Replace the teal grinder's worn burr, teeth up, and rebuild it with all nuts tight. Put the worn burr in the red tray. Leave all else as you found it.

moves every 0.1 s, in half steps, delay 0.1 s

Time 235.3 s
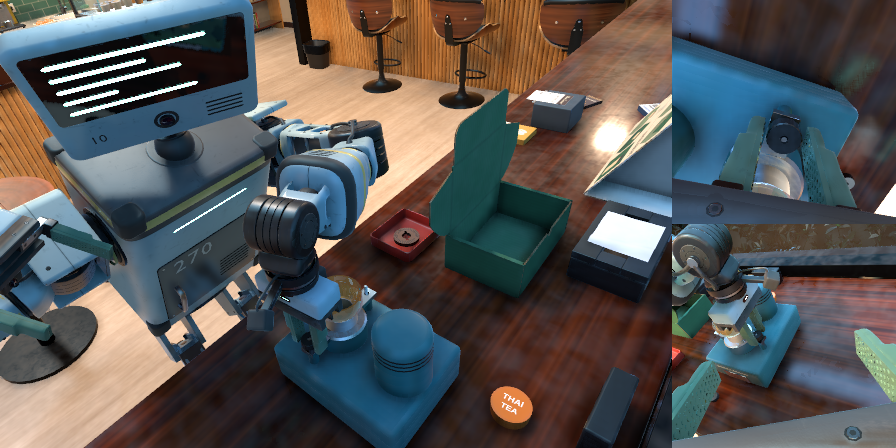C537 R418585342589543486481507402110e321616326 L475633355500600500410500543032e501593427

L500500500500396500500e498486506
L500500500500436500500
L500500500500478500500
L500500500
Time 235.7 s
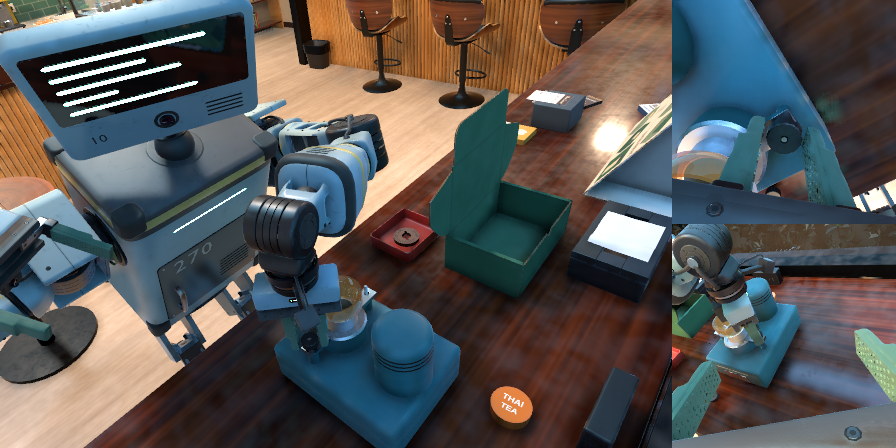C537 R418585342589543486481507402110e320616326 L475633355500600500400500494032e500591427

hold
L500500500500506500489
L500500500500536500500
L500500500500570500500
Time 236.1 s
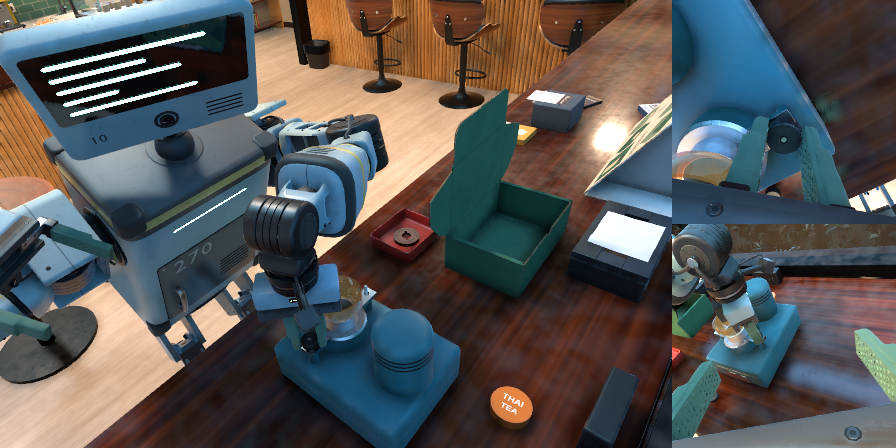C537 R418585342589543486481507402110e320616326 L475633355500600500400500505026e500591427

L500500500500592500500
L500500500500604500493
L500500500500610500504
L500500500498612499500
